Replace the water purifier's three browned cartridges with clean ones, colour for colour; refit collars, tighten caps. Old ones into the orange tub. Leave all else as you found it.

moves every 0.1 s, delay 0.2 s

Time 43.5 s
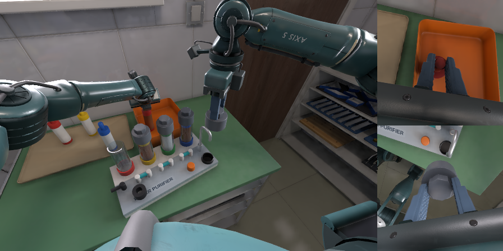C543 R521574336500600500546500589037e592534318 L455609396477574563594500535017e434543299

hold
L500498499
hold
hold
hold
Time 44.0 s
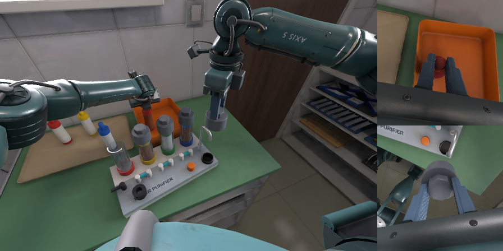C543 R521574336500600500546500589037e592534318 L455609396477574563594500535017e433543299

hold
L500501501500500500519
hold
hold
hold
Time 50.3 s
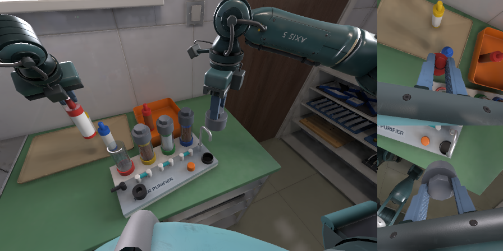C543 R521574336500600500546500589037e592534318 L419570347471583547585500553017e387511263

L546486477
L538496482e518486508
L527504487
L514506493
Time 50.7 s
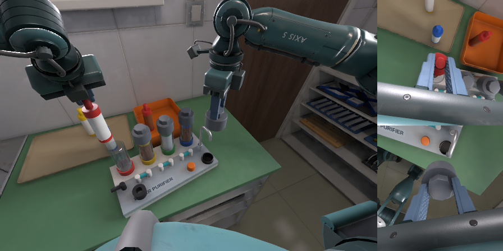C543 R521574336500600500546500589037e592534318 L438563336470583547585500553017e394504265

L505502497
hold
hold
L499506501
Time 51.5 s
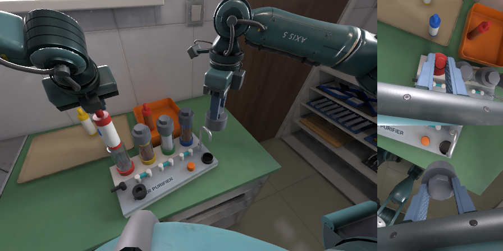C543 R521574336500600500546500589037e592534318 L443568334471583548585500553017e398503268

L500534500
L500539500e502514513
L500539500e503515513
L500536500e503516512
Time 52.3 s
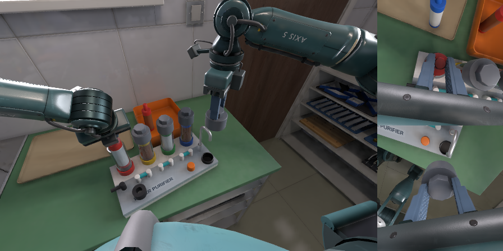C543 R521574336500600500546500589037e592534318 L443595334471583548585500553017e399514277

hold
L500501500
L500509500
L500518499
L500519499
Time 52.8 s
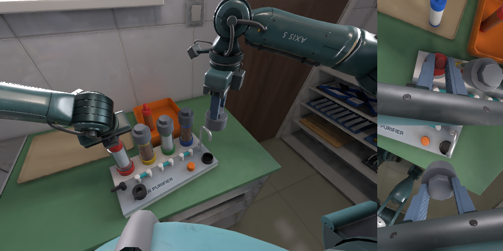C543 R521574336500600500546500589037e592534318 L443596334471583548585500552017e399515278

L501515500
L501508500
L500507499
hold
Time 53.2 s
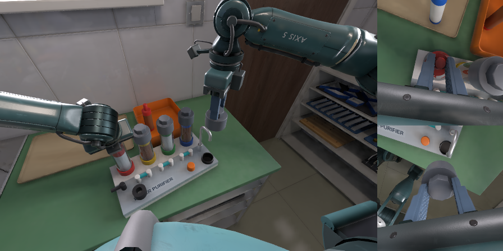C543 R521574336500600500546500589037e592534318 L443602334470582548585500552017e400519280

hold
R500500501 L499504500
L499502500499500499510
L499502500499500499507
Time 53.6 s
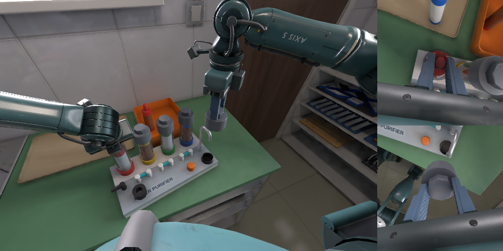C543 R521574336500600500546500589037e592534318 L443602334470582548585500552017e400519281

hold
L500499500
L500497500
L501487500499499500500e500489496
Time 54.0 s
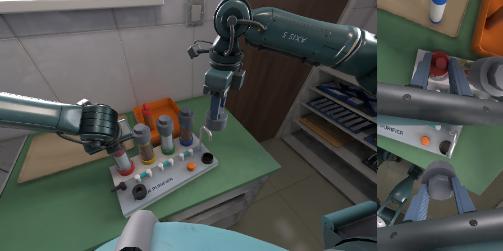C543 R521574336500600500546500589037e592534318 L443602334471583548585500552027e399520280

L503477497498498499500e502484494
L513478484493493495500e502486495
L523488470488488491532e505493500
L530502462486487489500e508500506
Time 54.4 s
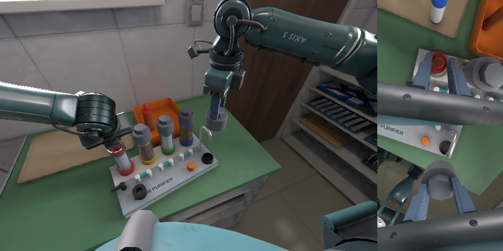C543 R521574336500600500546500589037e592534318 L444596333471585545584500555024e400516279

L532514461487487489500e508507510
L527528466487487488500e505518512
L521540474488486487500
L514547483489486487500
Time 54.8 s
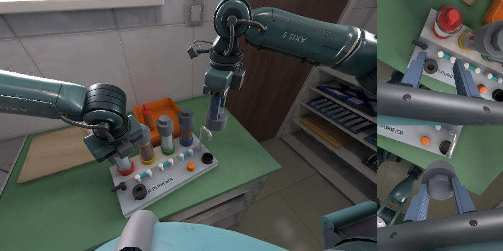C543 R521574337500600500546500589037e592534318 L457598317479595522571500570048e402515281

L509549489490488487500
L504542494492490489500
L501532497495493492500
L500518499498496496500
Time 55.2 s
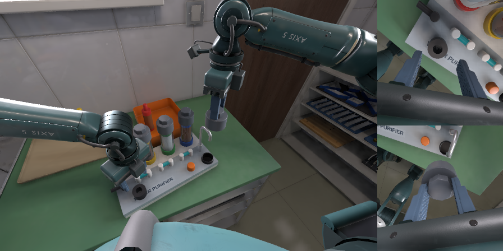C543 R521574336500600500546500589037e592534318 L462618310495600503556500583056e401529285

hold
hold
hold
hold
L500508500
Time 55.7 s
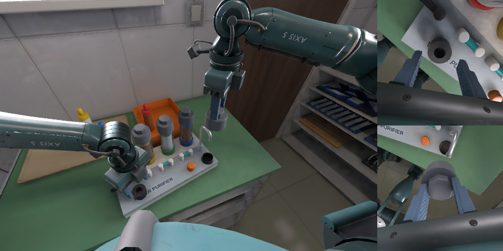C543 R521574336500600500546500589037e592534318 L462624309500600500552500585056e399537284

L500517500e503507503
L500521500e504511504
L499519500e503510503
L500512500500500499500
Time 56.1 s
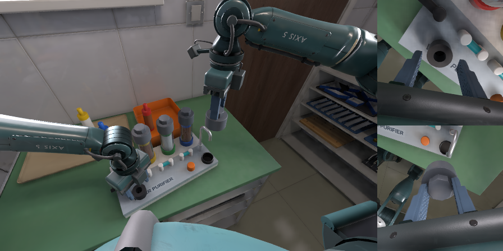C543 R521573336500600500546500589037e592534318 L462629309500600500552500585056e400538285

hold
L500500500500500500500
L500500500500500500481
hold
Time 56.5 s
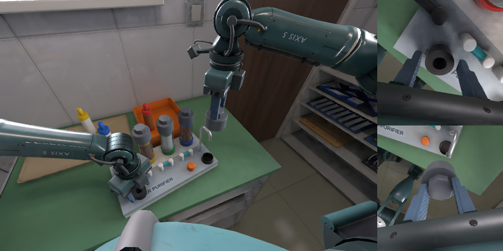C543 R521574336500600500546500589037e592534318 L462633309500600500552500585056e400541286

hold
hold
L500497500
L500485500500502500493
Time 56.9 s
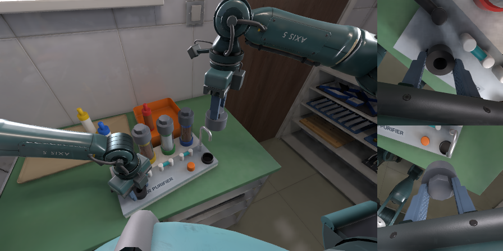C543 R521574336500600500546500589037e592534318 L462633309500600500552500585042e401541286

L499470500500504500504
L497456503500507500500
L495448506500510500500
L492446511500511500500e494469488
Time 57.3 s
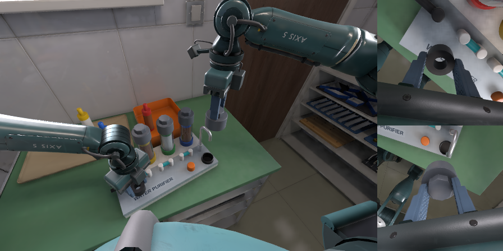C543 R521574336500600500546500589037e592534318 L462624309501600500556500583042e399538285

L488448516500511500500e493474487
L482452522500511500500
L477458528499512501500
L473466534500513501500
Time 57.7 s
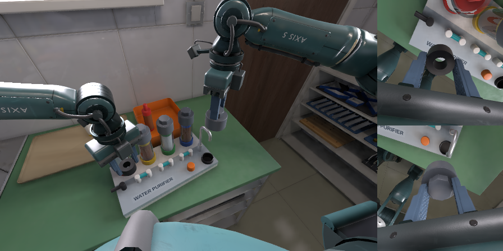C543 R521574337500600500546500589037e592534318 L458602315501600500568499573042e395526279

L472476536500513500500
L478497528500512500500
L486515518500511500500
L493516508501507501500
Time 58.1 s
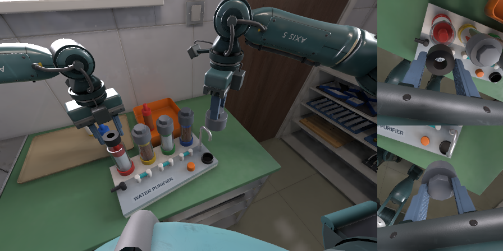C543 R521574336500600500546500589037e592534318 L447589330501600500581500559042e394523276

hold
hold
L500500500
L500501501
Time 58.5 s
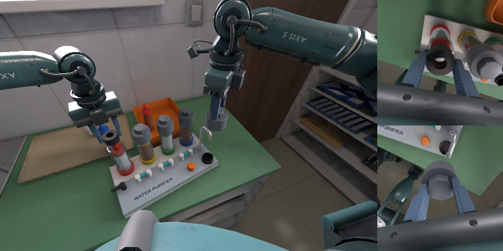C543 R521574336500600500546500589037e592534318 L444594333500600500585500552042e394526278

L500506500
L501512500
L501515500
L500516500
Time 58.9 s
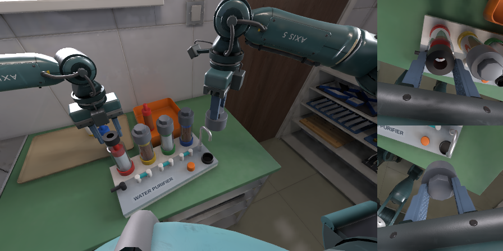C543 R521574336500600500546500589037e592534318 L444595333500600500585500552042e394526278

L500516500
L500515500
L500509500
hold
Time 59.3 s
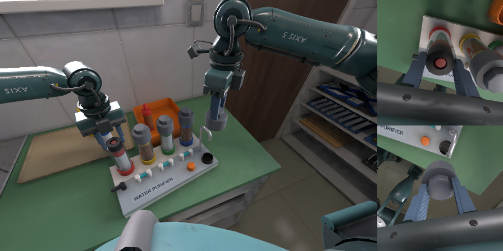C543 R521574336500600500546500589037e592534318 L444602333500600500585500552042e394529279

hold
L500501500499500500512
hold
L500500500500500500500
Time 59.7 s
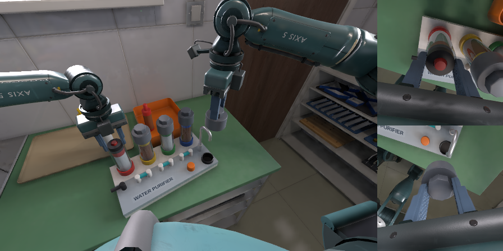C543 R521574336500600500546500589037e592534318 L444603333500600500585500552042e394530279

hold
R493500499 L499493500
R480500499 L499481500
R466501499500499500500 L491470503e498485494
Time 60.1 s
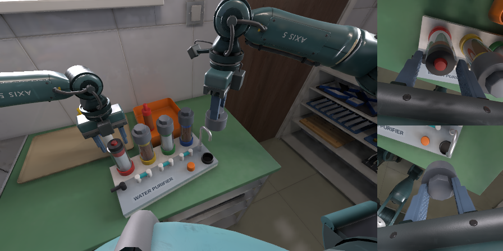C543 R521574336500600500546500589037e592534318 L444603333500600500585500552054e394531279

R455501498500498500500 L478466509e495485491
R448501497500497500500 L466471514e493490490
R447501497500497500500 L457479517
R447501498500498501500 L453487519
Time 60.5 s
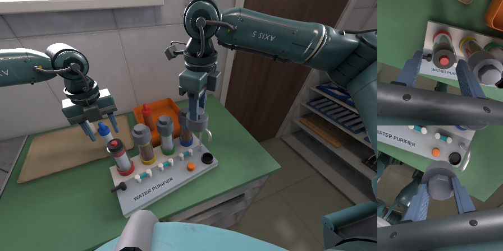C543 R505574336500600500544500590037e580533323 L438591335500600500585500552054e393526277

R447501498500498501500 L452492520
R448502497500498501500 L452495519
R448502497501498500500 L452495519
R448502498501497500500 L452495519
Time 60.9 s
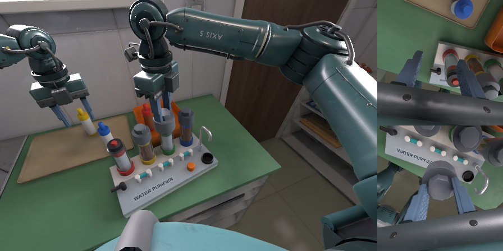C543 R482575335500600499541501591037e558532327 L418586344500600500585500552054e390526274

R448504498500497501500 L452496520
R449509498500497501500 L456497518
R451515498 L464497515
R460520498501498500500 L477498509
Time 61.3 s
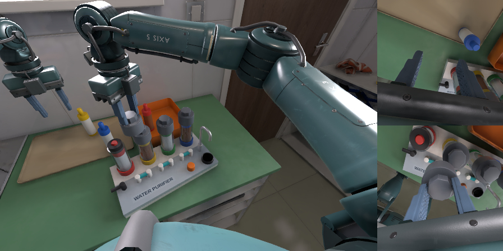C543 R459576334500600499537501593037e535532324 L397584352501600500585500552054e392528276

R475525499501497500500 L490499504
R488521500
R496510501
R499502501500500501500 L500500500500500500500
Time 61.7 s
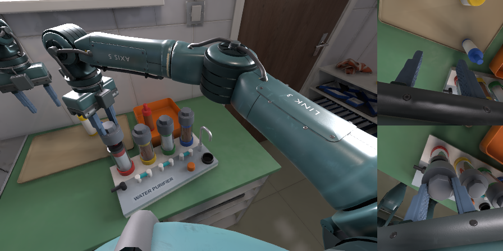C543 R445586333501600500534500594037e518536317 L389583356500600500585500552054e396530281

L500500500
hold
R501504500500501500500
R501511500500503500500
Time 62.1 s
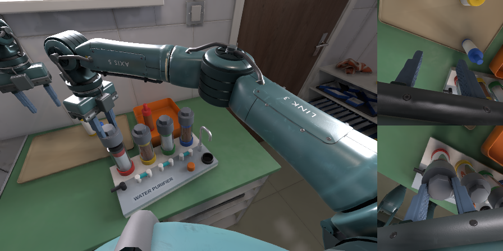C543 R444587333500600500534500594037e517537317 L389583356500600500585500552054e396530281

R500515500500504500500
R500514500
R500512500
R500511500
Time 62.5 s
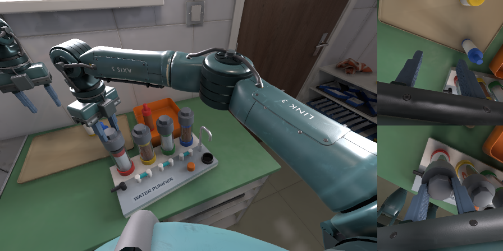C543 R444592333500600500537500593037e517539318 L389583356500600500585500552054e396530281

R500508500
R500504500
hold
hold
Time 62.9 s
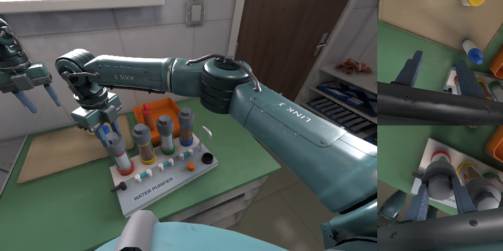C543 R444595333499600500537501593037e518542318 L389583356500600500585500552054e396530281

R500502501500523499500
R500502501500546499500
R500502501500555499500
R500502501500556499500
R500501501499556499500
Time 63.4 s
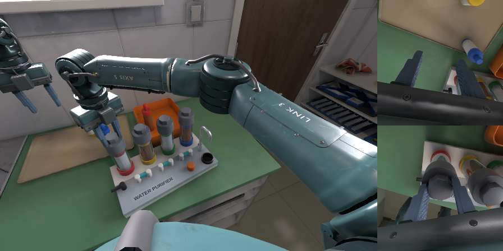C543 R444595333499600500565501576037e517542318 L389583356500600500585500552054e396530281

R500501501499556499500
R500501501500557499500
R500501501500557499500
R500501501500556499500
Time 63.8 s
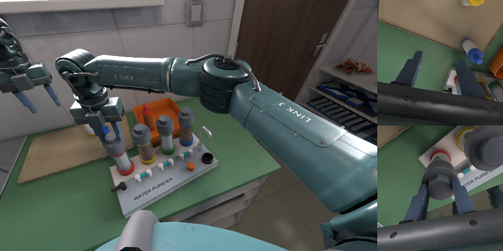C543 R444596333499600500600501504037e517541318 L389583356500600500585500552054e396530281

R500501501499556499500
R500501501499557499500
R500501501499557499500
R500501501498556499500
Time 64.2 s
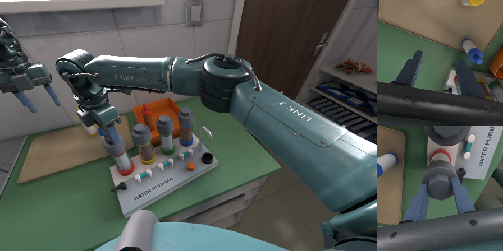C543 R444596333499600501570501429037e518541318 L389583356500600500585500552054e396530281

R500501501498556499500
R500501500498556500500
R500501501498557500500
R500501501498557500500
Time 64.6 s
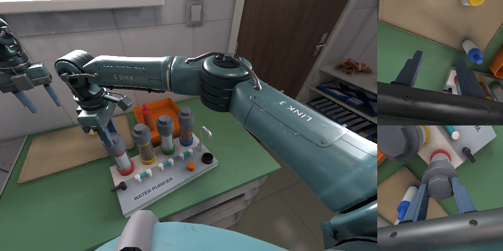C543 R444596333500600501495501400037e517540318 L389583356500600500585500552054e396530281

R500501501498556501500
R500501501498556501500
R500501501498556501500
R500500501499556501500
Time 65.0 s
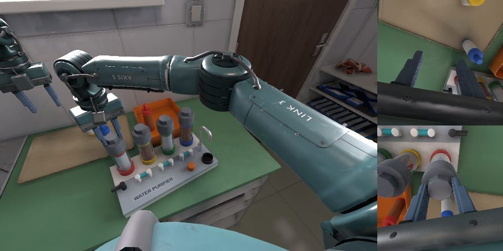C543 R444596333501600501423501436037e517540318 L389583356500600500585500552054e396530281

R500500501499556501500
R500500501499556501500
R500500501500556501500
R500500501500556501500
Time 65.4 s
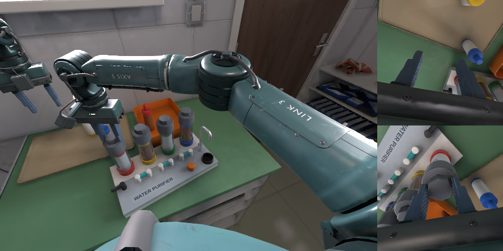C543 R444596333501600500401501514037e517539317 L389583356500600500585500552054e396530281

R500500501500555501500e502495501
R500500501500555500500
R500500501500552500510
R500500501501533500509
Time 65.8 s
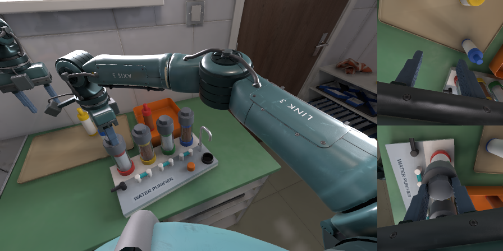C543 R444596333500600499443501582037e517538317 L389583356500600500585500552054e396530281

R500500500500512500500
hold
R500500499500496500500
R500500500500478500500
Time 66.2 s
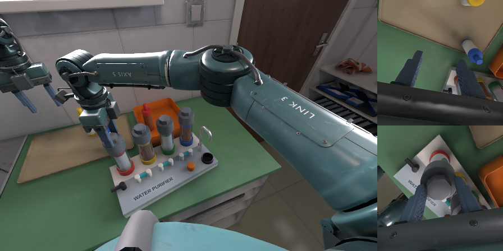C543 R444596333500600500490500599046e517537317 L389583356500600500585500552054e396530281

R500500500500458500500
R500500500500448500500
R500500500501446500500
R500501500500446501500
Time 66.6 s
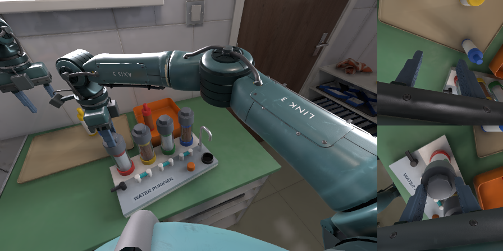C543 R444596333500600500459500591046e517537317 L389583356500600500585500552054e396530281

R500501500500446501500
R500500500500446500500
R500499500501446500500
R500500500501446500500
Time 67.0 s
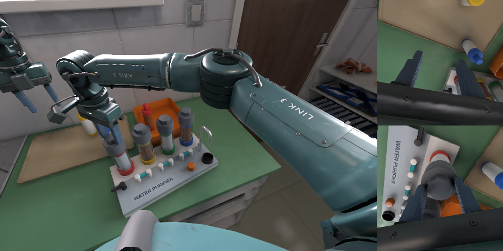C543 R444596333500600499406500534046e517538317 L389583356500600500585500552054e396530281

R500500500500447501500
R500500500500447500500
R500500500500446500500
R500500499500446500500
